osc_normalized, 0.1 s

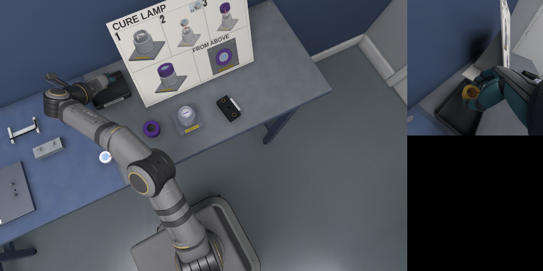R 672 42 84, 48 3 -88, 6 -100 0, 33, tips 13 16 104, 18 61 105, 3 61 105. Base. Camera 136 -56 904, 26 -13 -96, -47 -88 0

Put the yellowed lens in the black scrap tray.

[0.007, -0.005, -0.036, 0.000, 0.000, 0.000, 0.55, 0.000, 0.000, 0.000, 0.000, 0.000, 0.000, 0.000, 0.000, 0.000, 0.000, 0.000, 0.000]
